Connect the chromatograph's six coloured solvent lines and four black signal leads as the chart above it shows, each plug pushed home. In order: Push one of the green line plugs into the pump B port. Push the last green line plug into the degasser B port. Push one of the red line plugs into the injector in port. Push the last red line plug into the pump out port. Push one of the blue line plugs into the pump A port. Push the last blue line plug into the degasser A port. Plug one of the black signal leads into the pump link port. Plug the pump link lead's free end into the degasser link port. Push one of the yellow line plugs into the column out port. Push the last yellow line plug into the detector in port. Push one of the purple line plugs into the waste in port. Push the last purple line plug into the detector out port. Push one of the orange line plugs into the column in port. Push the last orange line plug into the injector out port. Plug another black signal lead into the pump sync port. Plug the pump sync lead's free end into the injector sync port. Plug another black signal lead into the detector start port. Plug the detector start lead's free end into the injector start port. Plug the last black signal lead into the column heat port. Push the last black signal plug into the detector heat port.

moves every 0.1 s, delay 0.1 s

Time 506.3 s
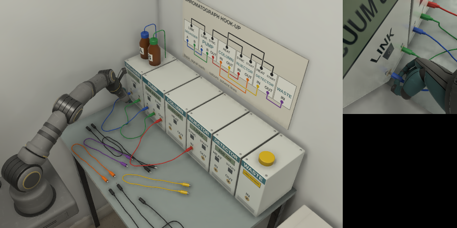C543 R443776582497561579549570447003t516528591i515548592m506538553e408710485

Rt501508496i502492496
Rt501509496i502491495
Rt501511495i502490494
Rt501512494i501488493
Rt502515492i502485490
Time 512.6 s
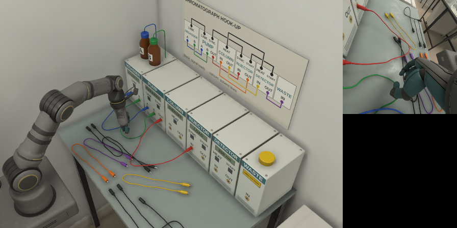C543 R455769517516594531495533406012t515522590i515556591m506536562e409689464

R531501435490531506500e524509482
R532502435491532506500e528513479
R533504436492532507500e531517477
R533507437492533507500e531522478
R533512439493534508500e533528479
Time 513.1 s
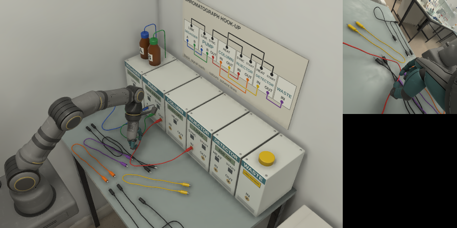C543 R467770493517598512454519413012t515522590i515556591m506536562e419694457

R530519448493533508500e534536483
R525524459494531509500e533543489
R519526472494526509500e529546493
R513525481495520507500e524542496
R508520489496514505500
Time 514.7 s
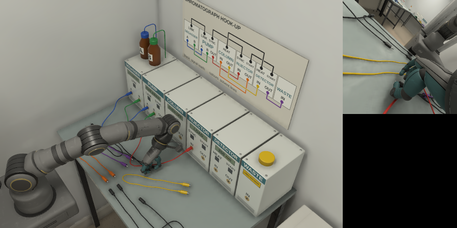C543 R479785473504600494416500445012t515522590i515556591m506536562e434717453

R498512502
R496507504500499499500
R494504506500496499500
R492501508501494500500
R490500510500492500500
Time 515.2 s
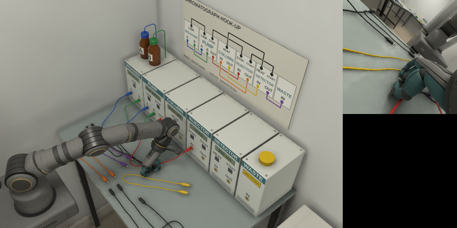C543 R478789474505600494417500444012t515522590i515556591m506536562e434717454

R489500511499491499500
R489500511496490497500
R491500510492491494500
R492500508488492490500
R494500506484493486500
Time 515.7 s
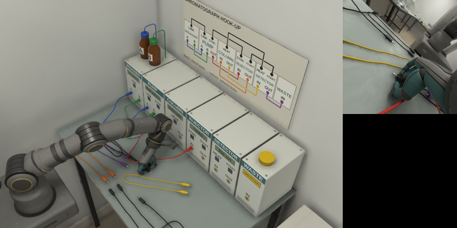C543 R474789478509599490424500435012t515522590i515556591m506536562e432714457

R495500504483494484500
R497500503482495484500
R499500502483497484500
hold
R500501500493500493500t499501500
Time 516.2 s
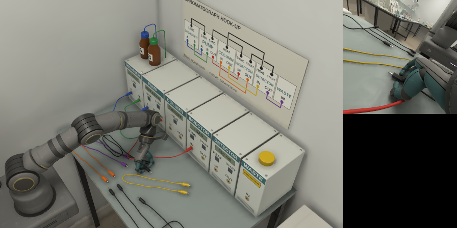C543 R473789479530591470429500430012t515522590i515556591m506536562e428712464

R500500500497500497500
hold
hold
hold
hold
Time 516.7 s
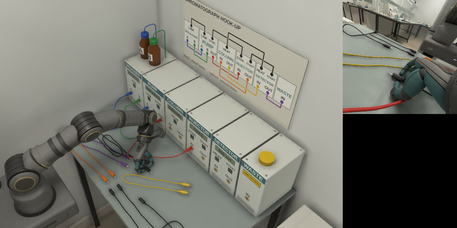C543 R473789479534588467429501429011t514523590i515556591m506536562e428712465

Rt500505500i500495500
hold
hold
Ri501495500
Ri501495500
Rt500502500i500499500
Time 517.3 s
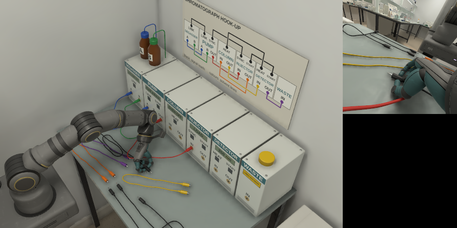C543 R473789479534588467429501429004t515527591i515550592m506536562e428712465

Rt500501499i500498499
Rt500504498i500495498m500500498
R500499499t500502498i501496498m500500497
R500495499
R500490499t500503499i501496499m500500497
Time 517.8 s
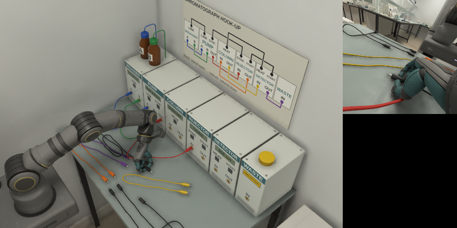C543 R473789479534588467429500429003t515527590i516548591m506536560e427712464

R500484500m500500497
R500480500
R500477500
R500480499
hold
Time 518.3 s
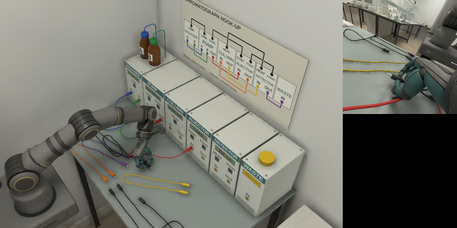C543 R473782479534588467429501429003t515527590i516548592m506536557e426708463

R500493500
Rt500504499i500496498m500501499
hold
hold
hold
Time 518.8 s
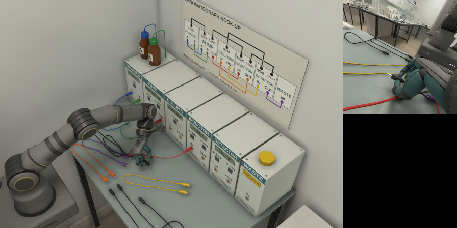C543 R473780479534588467429500429004t514527591i515548592m506537556e426707463

R501494498500498500500t501506497i501494497m500500499
R501488495500496500500t501507497i501493496m500500498
R503477491500492500500
R504466487501488500500t501507497m500500498
R506454480501486499500
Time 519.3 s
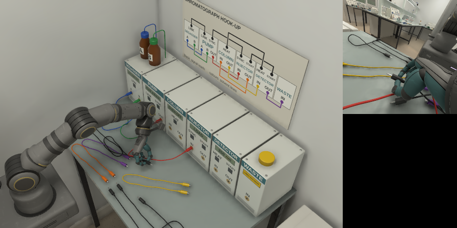C543 R474775477536588469434501425003t514527590i515547592m506537554e424703461

R508445473500486497500
R510440468500487494500
R511438464500489493500
R512438462500491492500
R512439460499493492500
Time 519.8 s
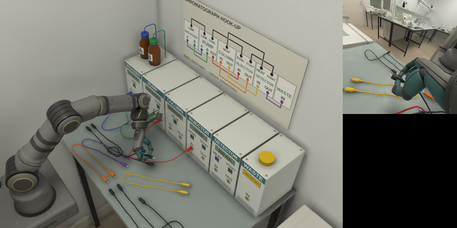C543 R478753466546586477448506415003t514527590i515547592m506537553e414687451

R513440459498495491500
R513441458498495491500
R513440458498496490500
R512439460498496490500t501508497i501493496
R511437463497496489500t501507497i501494497
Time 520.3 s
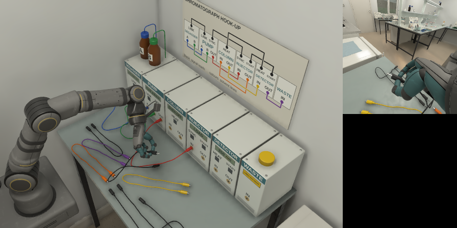C543 R484730450558579480455510411003t514527590i515547592m506537553e402678443

R510435467497495488500t501508497i501493496
R509433471496494488500t501507497i501493497
R508431475496494487500t501508497i501492496
R507430479495493487500t501510496i502491495
R506429481495493487500t501511495i502490494
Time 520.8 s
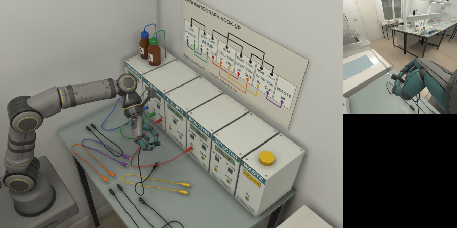C543 R488704439571568482464513408003t514528590i515547592m506537553e392674440

R505429483494493487500t502513494i503489493
R504428485494493487500t502514493i502487492
R504428488494493487500
R504427490494493487500
R503427491494493486500
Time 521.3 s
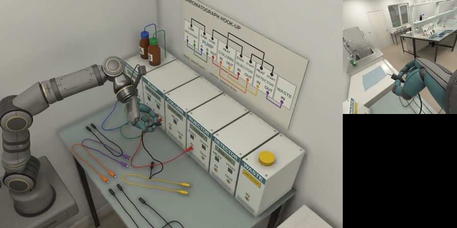C543 R490676434583554485475512404002t514528590i516547592m506537553e387673439

R503427492494492486500
R502427494494492485500
R502428495494492485500
R502431496494491486500
R501437497493491487500
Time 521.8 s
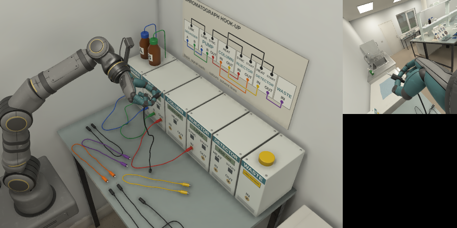C543 R491648432593537491487509401002t514528590i516547592m506537553e388673439

R501447498492492490500
R501457499492493492500
R501469500493495495500
R501479500
R501488500t502510495i501490495m500501499
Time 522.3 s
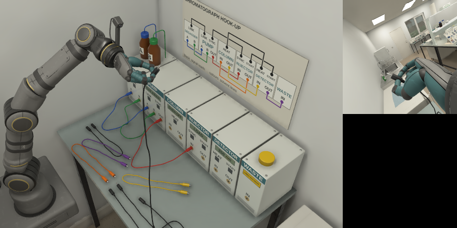C543 R491632431596527496496501400002t514528590i516547592m506537553e392674440

Rt502507497i501494497
Ri501494497
hold
Rt501507497
hold
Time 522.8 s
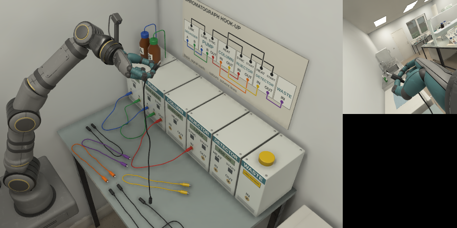C543 R491630431596526497497500400003t515528591i516548592m506538552e393674440

hold
hold
hold
R501500501
hold
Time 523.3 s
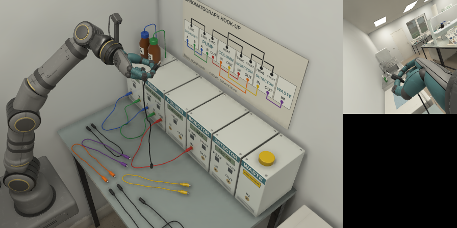C543 R491630431596526497496500400003t515528591i516548592m506538552e393674440

hold
hold
hold
hold
hold
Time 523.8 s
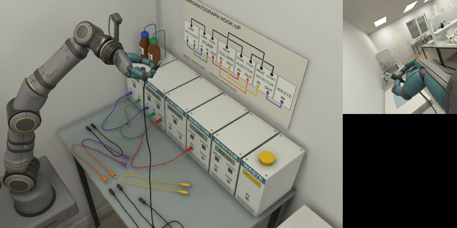C543 R491630431597526497496500400003t515528591i516548592m506538552e393674440

hold
hold
hold
hold
hold
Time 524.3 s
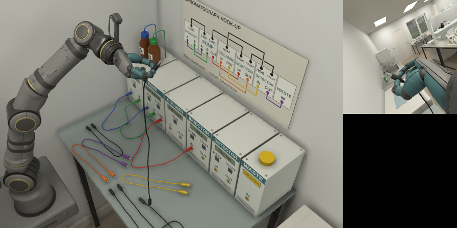C543 R491630431596526497496500400003t515528591i516548592m506538552e393674440

hold
hold
hold
hold
hold
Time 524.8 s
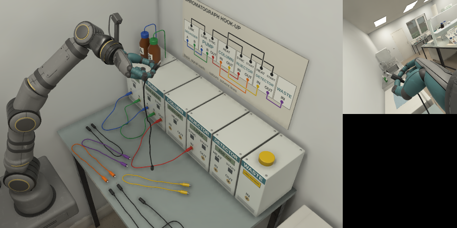C543 R491630431596526497496500400003t515528591i516548592m506538552e393674440

hold
hold
hold
hold
hold
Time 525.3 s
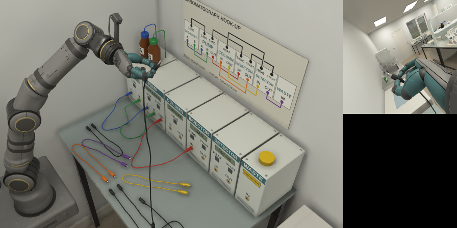C543 R491630431596526497496500400003t515528591i516548592m506538552e393674440

hold
hold
hold
hold
hold
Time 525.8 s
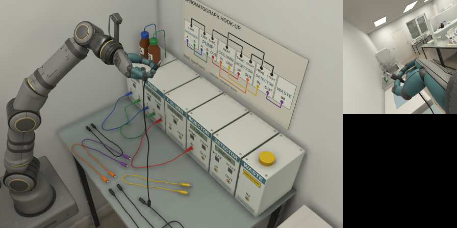C543 R491630431596526497496500400003t515528591i516548592m506538552e393674440

hold
hold
hold
hold
hold
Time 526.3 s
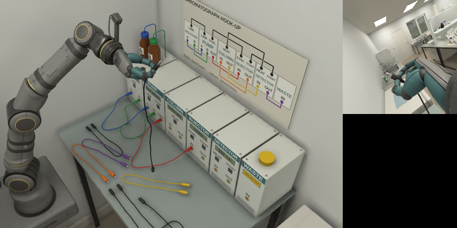C543 R491630431596526497496500400003t515528591i516548592m506538552e393674440

hold
hold
hold
hold
hold
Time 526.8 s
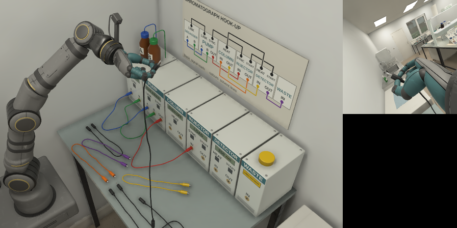C543 R491630431596526497496500400003t515528591i516548592m506538552e393674440

hold
hold
hold
hold
hold
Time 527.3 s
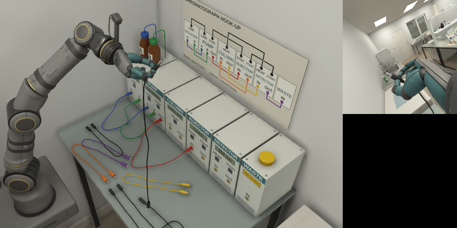C543 R491630431596526497496500400003t515528591i516548592m506538552e393674440

hold
hold
hold
hold
hold
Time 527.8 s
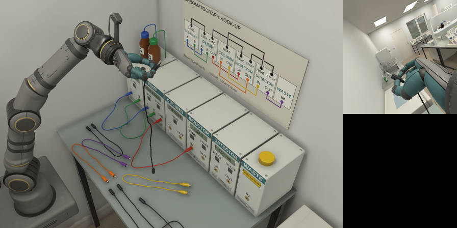C543 R491630431596526497496500400003t515528591i516548592m506538552e393674440

hold
hold
hold
hold
hold
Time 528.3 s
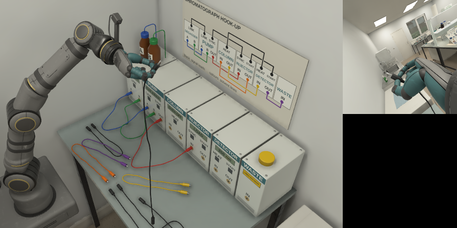C543 R491630431596526497496500400003t515528591i516548592m506538552e393674440

hold
hold
hold
hold
hold
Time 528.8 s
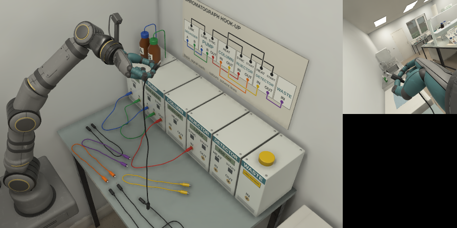C543 R491630431596526497496500400003t515528591i516548592m506538552e393674440

hold
hold
hold
hold
hold
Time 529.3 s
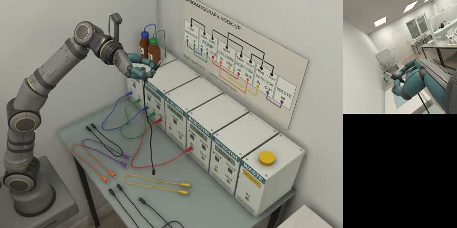C543 R491630431596526497496500400003t515528591i516548592m506538552e393674440

hold
hold
hold
hold
hold
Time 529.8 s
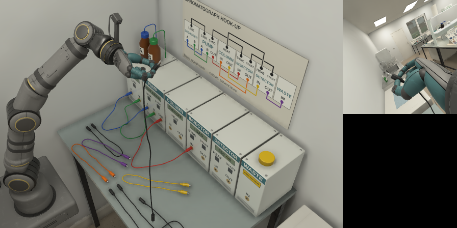C543 R491630431596526497496500400003t515528591i516548592m506538552e393674440

hold
hold
hold
hold
hold
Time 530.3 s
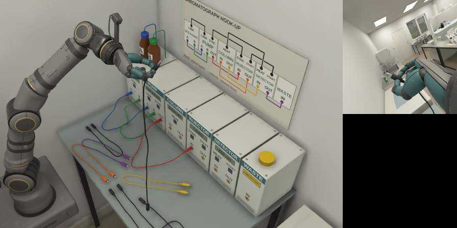C543 R491630431596526497496500400003t515528591i516548592m506538552e393674440

hold
hold
hold
hold
hold
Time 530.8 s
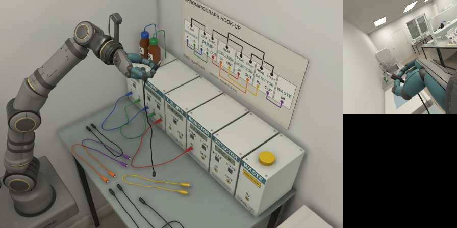C543 R491630431596526497496500400003t515528591i516548592m506538552e393674440

hold
hold
hold
Rt502507497
hold
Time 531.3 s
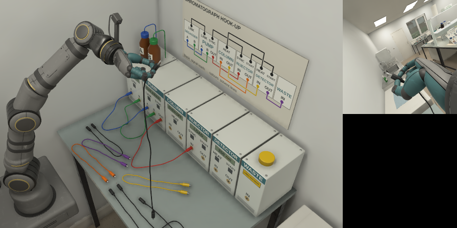C543 R491630431596526497496500400003t515528591i516548592m506538552e393674440

hold
hold
hold
hold
hold
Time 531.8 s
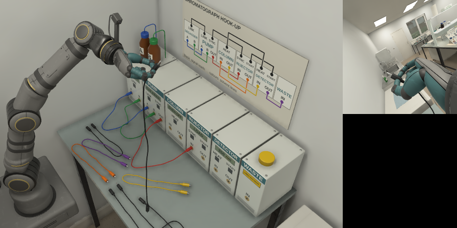C543 R491630431596526497496500400003t515528591i516548592m506538552e393674440

hold
hold
hold
hold
hold
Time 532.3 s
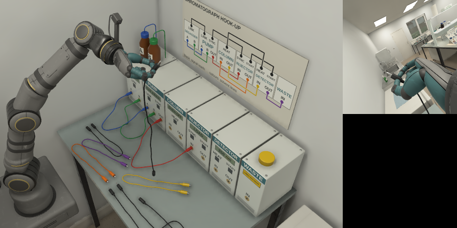C543 R491630431596526497496500400003t516528591i516548592m506538552e393674440

hold
hold
hold
hold
hold
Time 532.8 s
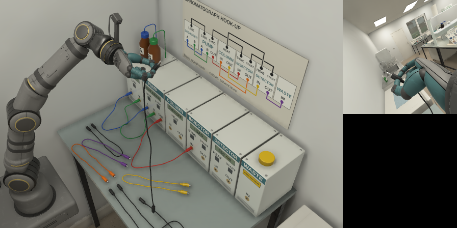C543 R491630431596526497496500400003t516528591i516548592m506538552e393674440

hold
hold
hold
hold
hold
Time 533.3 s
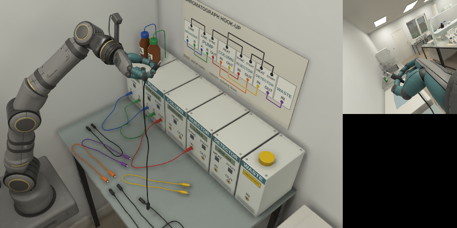C543 R491630431596526497496500400003t516528591i516548592m506538552e393674440

hold
R512502499501500500500
R523507499501500502500
R531523498501500508500
R532540498501500514500
